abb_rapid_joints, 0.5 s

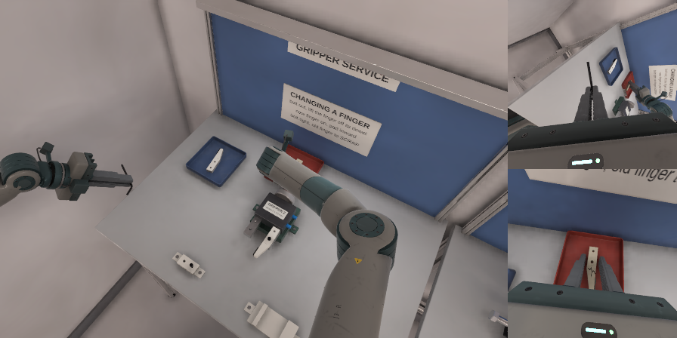R joints 79 18 -104 64 -134 61 87, 869 -185 23, 58 -21 -79, -35 -94 0, 33. L joints 34 60 -36 115 72 -56 -95, 630 278 135, 50 -50 -71, 50 -50 71, 5. Torso joints 781. Base. Camera 215 -200 906, 57 14 -81, 22 -97 -1
T_ROB_R: MoveAbsJ [78.5,18.0,-103.7,64.4,-134.1,61.0,86.8], vmax, fine, tool0;
T_ROB_R: g_MoveTo 32.6;
T_ROB_L: MoveAbsJ [34.0,60.1,-36.0,115.4,71.8,-56.4,-95.1], vmax, fine, tool0;
T_ROB_L: g_MoveTo 4.7;
Set_torso [780.6];
Set_base [0.0,0.0,0.0];

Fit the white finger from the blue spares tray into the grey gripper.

T_ROB_R: MoveAbsJ [82.1,15.0,-102.3,68.6,-132.0,67.2,87.6], vmax, fine, tool0;
T_ROB_L: MoveAbsJ [33.9,60.1,-36.0,115.4,71.9,-56.3,-95.2], vmax, fine, tool0;
T_ROB_L: g_MoveTo 0.0;
Set_base [0.2,0.1,0.0];
